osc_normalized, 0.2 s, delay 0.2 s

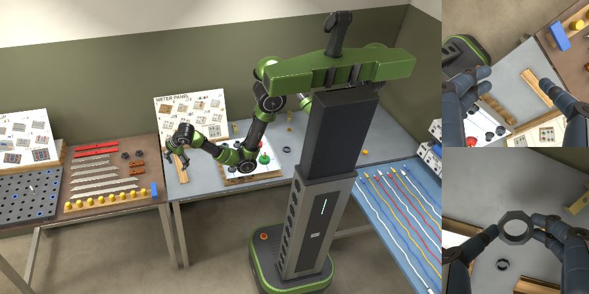R 584 -14 158, 10 1 -100, 42 -91 3, 40, tips 0 -29 144, 12 28 146, -12 29 146. L 151 635 261, 0 0 -100, 67 74 0, 64, tips 0 41 145, 12 -40 146, -12 -40 146. Base. Camera -1006 660 1423, 72 -15 -68, -22 -98 -2

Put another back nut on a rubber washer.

[-0.222, 0.276, -0.007, 0.009, -0.018, 0.204, 0.60, 0.000, 0.000, 0.000, 0.000, 0.011, 0.001, 0.000, 0.000, 0.000, 0.000, 0.000, 0.000, 0.000, 0.000, 0.000, -0.01, 0.000, 0.000, 0.000, 0.000, 0.000, 0.000, 0.000, 0.000, 0.000, 0.000, 0.000, 0.000]
